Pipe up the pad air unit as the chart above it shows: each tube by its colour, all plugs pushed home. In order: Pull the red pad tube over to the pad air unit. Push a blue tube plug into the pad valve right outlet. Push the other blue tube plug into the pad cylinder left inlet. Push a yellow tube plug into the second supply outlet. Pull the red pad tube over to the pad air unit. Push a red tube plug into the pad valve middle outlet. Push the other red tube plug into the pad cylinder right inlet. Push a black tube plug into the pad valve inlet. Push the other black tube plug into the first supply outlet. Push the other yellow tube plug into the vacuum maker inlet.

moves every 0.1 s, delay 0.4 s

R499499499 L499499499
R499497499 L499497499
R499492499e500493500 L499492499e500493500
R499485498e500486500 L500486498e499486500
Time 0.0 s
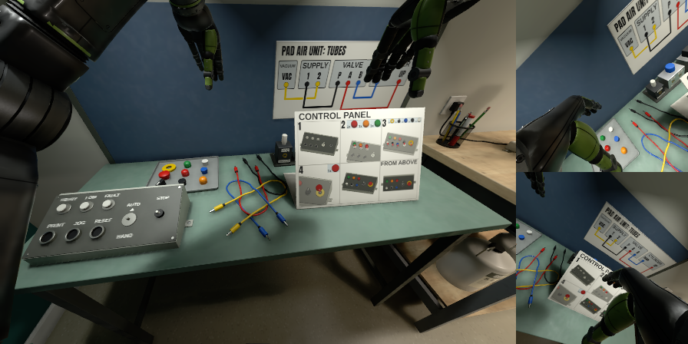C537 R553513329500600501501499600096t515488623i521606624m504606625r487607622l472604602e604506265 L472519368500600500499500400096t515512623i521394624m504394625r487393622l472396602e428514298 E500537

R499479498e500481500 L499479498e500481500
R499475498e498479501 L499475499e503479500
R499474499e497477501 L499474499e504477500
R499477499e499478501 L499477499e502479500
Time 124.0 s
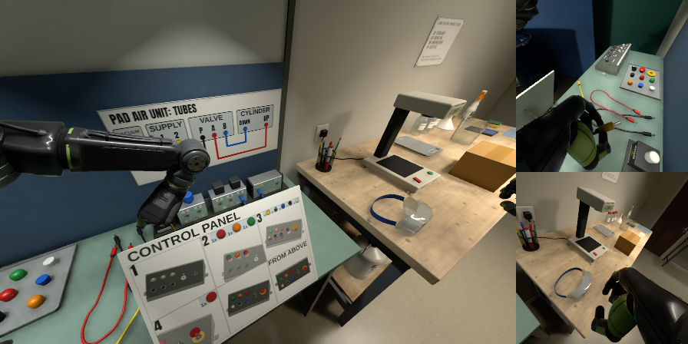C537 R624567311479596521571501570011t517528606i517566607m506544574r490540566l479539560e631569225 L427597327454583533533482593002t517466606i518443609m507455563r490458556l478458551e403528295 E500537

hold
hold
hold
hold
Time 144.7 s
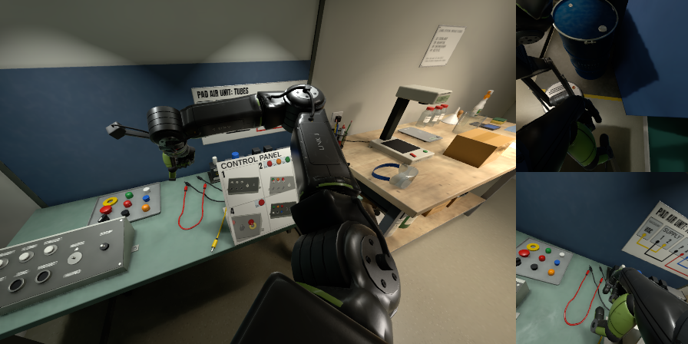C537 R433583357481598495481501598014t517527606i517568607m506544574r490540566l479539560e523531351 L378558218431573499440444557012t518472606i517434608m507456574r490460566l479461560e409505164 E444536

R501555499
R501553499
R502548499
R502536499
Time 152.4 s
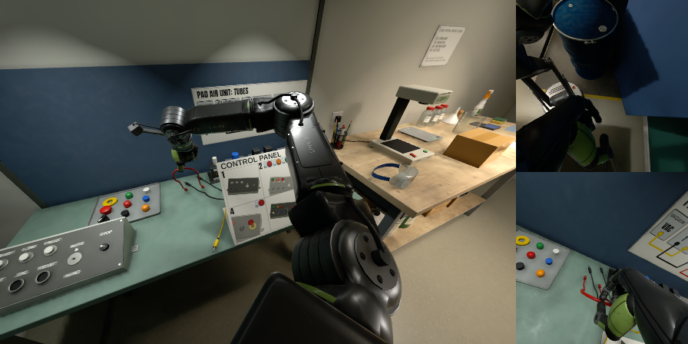C537 R431588376488598487477510597000t517536607i519552609m507545565r490542558l479541553e520534351 L378558218431573499440444557012t518472606i517434608m507456574r490460566l479461560e408505163 E444536

R502460513499501498500
R502470510
R501480506500501499500
R501490502
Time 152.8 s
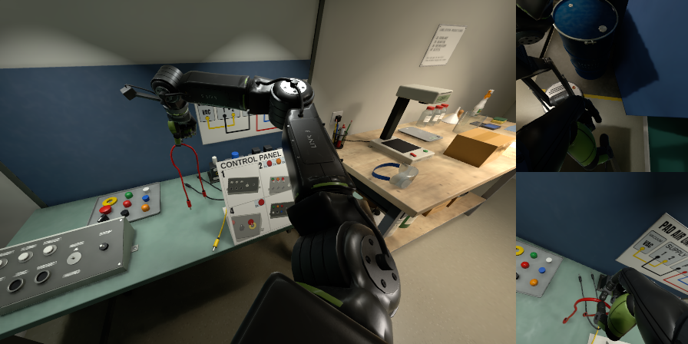C537 R431568384491598485479513597000t517536607i519552609m507545565r490542558l479541553e516527348 L378557218431573499440444557012t518472606i517434608m507456574r490460566l479461560e409505163 E444536

hold
hold
hold
hold
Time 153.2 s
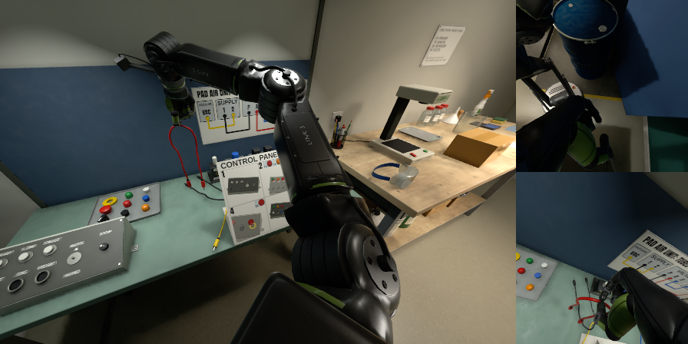C537 R432555388493598484481515597000t517536607i519552609m507545565r490542558l479541553e511522346 L378557218431573499440444557012t518472606i517434608m507456574r490460566l479461560e409505163 E444536

R501499499
hold
hold
hold
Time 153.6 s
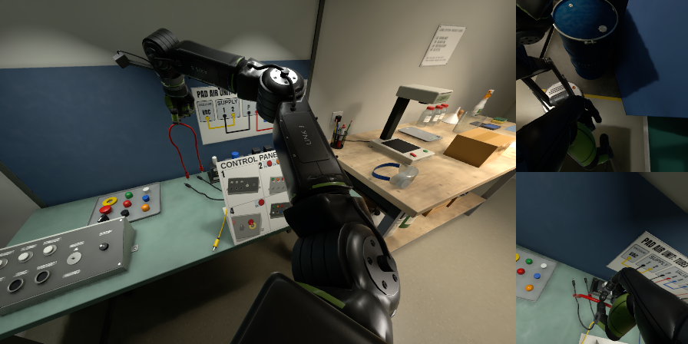C537 R432554389493598484481515597000t517536607i519552609m507545565r490542558l479541553e510522345 L379557218431573499440444557012t518472606i517434608m507456574r490460566l479461560e409505163 E444536

hold
hold
hold
hold
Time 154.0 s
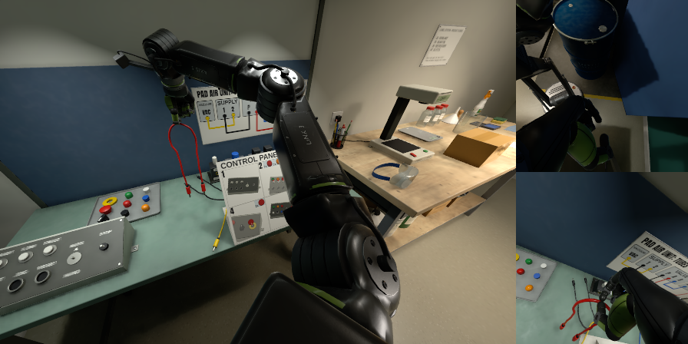C537 R432554389493598484481515597000t517536607i519552609m507545565r490542558l479541553e510522345 L379557218431573499440444557012t518472606i517434608m507456574r490460566l479461560e409505163 E444536

hold
hold
hold
hold
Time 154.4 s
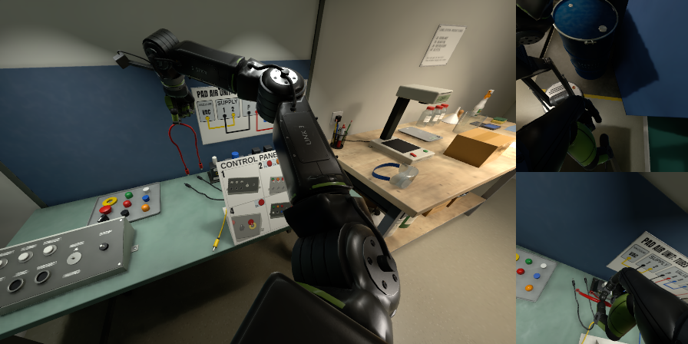C537 R432554389493598484481515597000t517536607i519552609m507545565r490542558l479541553e510522345 L379557218431573499440444557012t518472606i517434608m507456574r490460566l479461560e409505163 E444536

hold
hold
hold
hold
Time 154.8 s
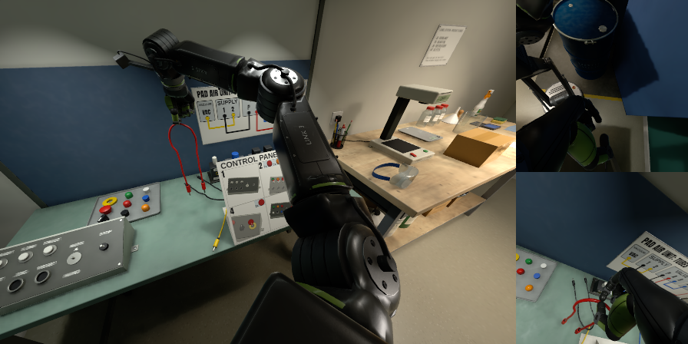C537 R432554389493598484481515597000t517536607i519552609m507545565r490542558l479541553e510522345 L379557218431573499440444557012t518472606i517434608m507456574r490460566l479461560e409505163 E444536

hold
hold
hold
hold
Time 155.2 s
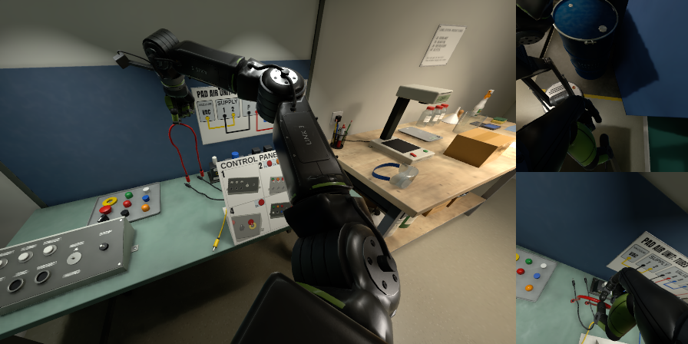C537 R432554389493598484481515597000t517536607i519552609m507545565r490542558l479541553e510522345 L379557218431573499440444557012t518472606i517434608m507456574r490460566l479461560e409505163 E444536

hold
hold
hold
hold
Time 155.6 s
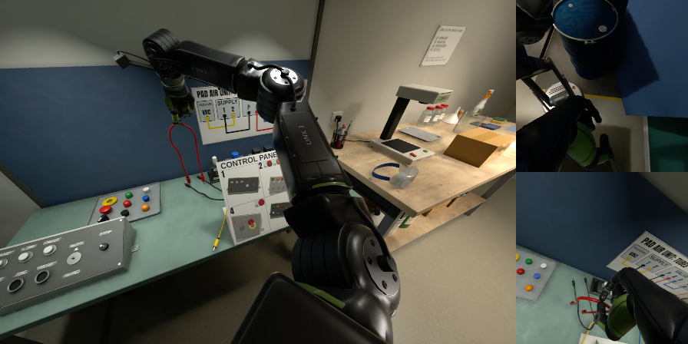C537 R432554389493598484481515597000t517536607i519552609m507545565r490542558l479541553e510522345 L379557218431573499440444557012t518472606i517434608m507456574r490460566l479461560e409505163 E444536

B499498500
B496493500
R502499499 B491487500
B487481500
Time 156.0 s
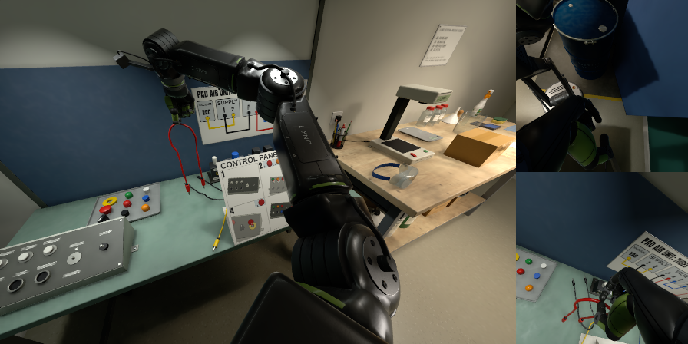C537 R432554389493598484481515597000t517536607i519552609m507545565r490542558l479541553e510522345 L379557218431573499440444557012t518472606i517434608m507456574r490460566l479461560e409505163 E444536

B484476500
B480470499
B476465499
B473461500
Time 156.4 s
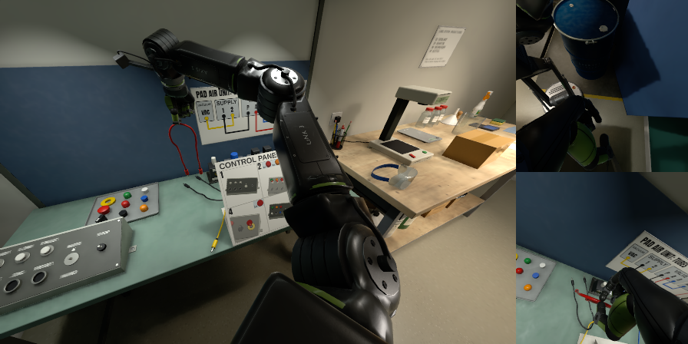C537 R433554389494599484481515597000t517536607i519552609m507545565r490542558l479541553e512522346 L379558218432573499440444557012t518472606i517434608m507456574r490460566l479461560e410505164 E444536

B470456500
B468453499
B465449499
B464447499
